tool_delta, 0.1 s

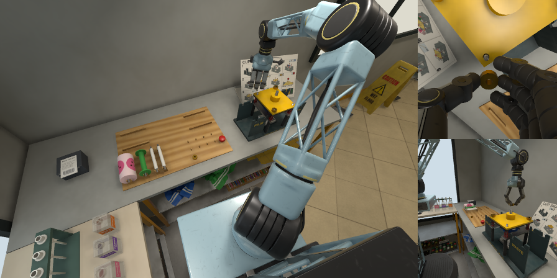R 278 615 864, -1 100 -3, -25 -3 -97, 23, tips 0 -22 176, 30 17 177, 0 25 179, -30 16 177. Base. Head -19 53. Camera 889, 0 80 60, 100 0 0

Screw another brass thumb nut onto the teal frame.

R502495518501500497485t500507498i500500500m500489497r500499500
